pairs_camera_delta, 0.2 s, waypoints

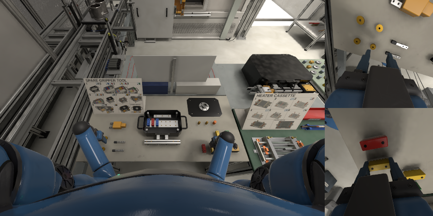R 351 283 860, 0 53 85, 0 -85 53, 55. L -399 220 799, 0 53 85, 98 -15 10, 48. Base. Head 0 58. Camera 906, 0 -53 -85

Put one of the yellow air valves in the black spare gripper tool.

R: position x=-3 y=-15 z=-20 rotation rx=+0.1 ry=+0.0 rz=+0.0 grip=-13 | L: position x=+0 y=+0 z=+0 | base forward=+0 left=+0 turn_left=+0.0 | head pan=+0.1 tilt=+0.1
